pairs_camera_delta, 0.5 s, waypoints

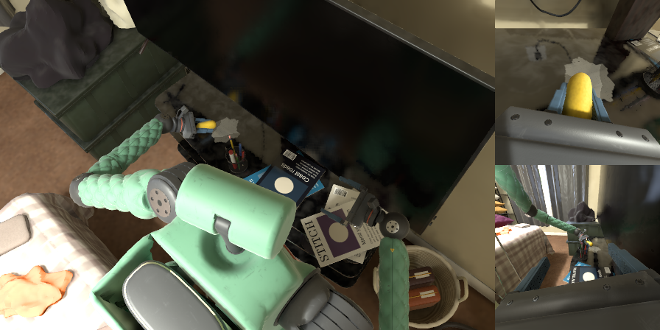R 279 98 1466, -81 -43 40, 52 -85 14, 110. L -170 -173 2011, 91 1 42, 21 86 -47, 37. Camera 2219, -11 -46 -88

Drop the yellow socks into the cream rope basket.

R: position x=+0 y=+0 z=+0 rotation rx=+0.1 ry=+0.0 rz=+0.0 | L: position x=+5 y=-8 z=-29 rotation rx=+0.0 ry=-0.5 rz=-0.2 grip=-4
